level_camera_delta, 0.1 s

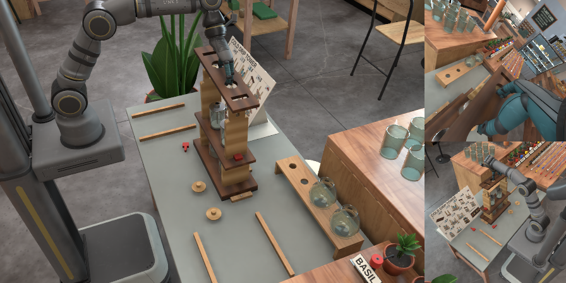R 23 593 961, -4 99 12, 35 12 -93, 59, tips 12 6 105, 17 78 107, 4 77 105. Base. Camera 1011, -2 67 74, 100 3 0

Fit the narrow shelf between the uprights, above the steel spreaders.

R501511500500501500485t503533493i501485501m500484498 B500500500
